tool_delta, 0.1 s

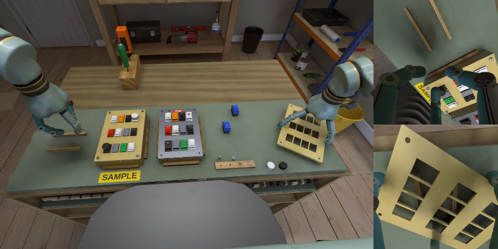R 440 531 405, -1 100 6, -49 5 -87, 142, tips 0 -89 142, 79 44 141, -78 43 141. L -352 429 323, 0 100 0, -6 0 100, 37, tips 0 27 146, 23 -14 147, -23 -14 147. Base. Head -4 52. Camera 577, 0 79 61, 100 0 0

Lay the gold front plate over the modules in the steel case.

R500500496t500507503i484494507m516494507 L500500500500500500499t500500500i499500500m500500500 B500500500
